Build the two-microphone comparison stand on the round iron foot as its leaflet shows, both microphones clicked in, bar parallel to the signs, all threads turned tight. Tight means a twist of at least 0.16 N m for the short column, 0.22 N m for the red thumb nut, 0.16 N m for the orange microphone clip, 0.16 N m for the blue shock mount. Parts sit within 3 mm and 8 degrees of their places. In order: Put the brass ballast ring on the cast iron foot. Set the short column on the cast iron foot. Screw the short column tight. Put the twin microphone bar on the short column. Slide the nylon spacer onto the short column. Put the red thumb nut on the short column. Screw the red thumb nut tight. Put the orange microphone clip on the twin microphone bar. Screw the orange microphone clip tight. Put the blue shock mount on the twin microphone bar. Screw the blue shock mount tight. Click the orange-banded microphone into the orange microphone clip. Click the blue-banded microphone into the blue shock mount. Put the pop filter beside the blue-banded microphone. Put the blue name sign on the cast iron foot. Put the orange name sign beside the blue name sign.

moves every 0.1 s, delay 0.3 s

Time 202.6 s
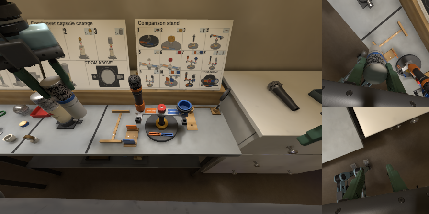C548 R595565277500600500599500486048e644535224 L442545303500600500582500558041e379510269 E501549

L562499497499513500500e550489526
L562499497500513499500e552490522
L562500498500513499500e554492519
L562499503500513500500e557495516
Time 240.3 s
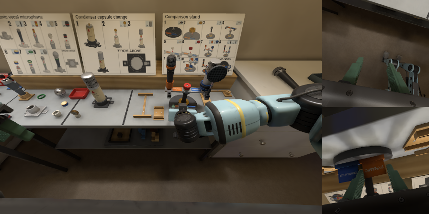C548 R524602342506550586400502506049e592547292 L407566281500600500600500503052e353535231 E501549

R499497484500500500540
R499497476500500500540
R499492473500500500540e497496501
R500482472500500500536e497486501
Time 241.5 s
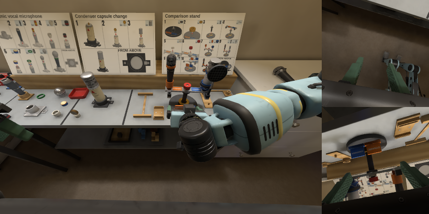C548 R523585325506550586400501506105e592534292 L407565281500600500600500503052e353535231 E501549

hold
hold
hold
hold
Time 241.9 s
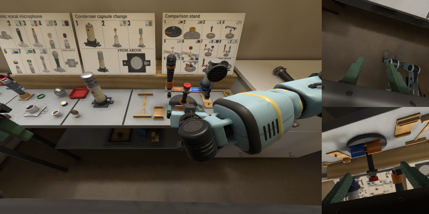C548 R523585325506550586400501506105e592534292 L407565281500600500600500503052e353535231 E501549

hold
hold
hold
hold
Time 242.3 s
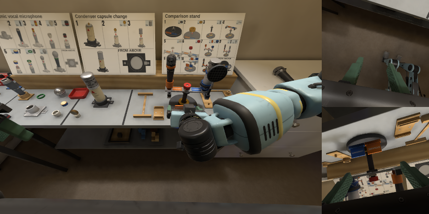C548 R523585325506550586400501506105e592534292 L407565281500600500600500503052e353535231 E501549

done
